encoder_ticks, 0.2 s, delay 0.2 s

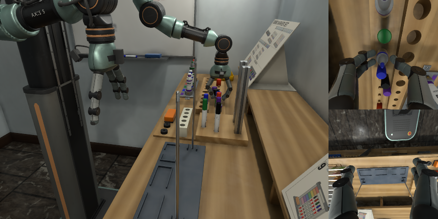R joints -32 2 135 1 -103 -89, 243 -241 997, 0 0 -100, 0 100 0, 126, tips 0 -75 146, 12 74 147, -12 74 147. L joints 22 5 52 5 -74 -3, 511 283 844, -1 -1 -100, -100 0 1, 31, tips 0 23 146, 12 -24 147, -12 -24 146. Torso joints 930. Base. Camera 487 -690 1201, -21 89 -41, 97 22 -2
1689,2067,3579,2064,877,1037,126,0,-75,146,12,74,147,-12,74,147,2295,2105,2644,2108,1201,2011,31,0,23,146,12,-24,147,-12,-24,146,930,0,0,2048

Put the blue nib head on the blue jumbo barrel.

1689,2067,3578,2064,877,1038,126,0,-75,146,12,74,147,-12,74,147,2297,2106,2634,2108,1212,2009,6,0,14,146,12,-16,147,-12,-18,146,930,0,0,2048
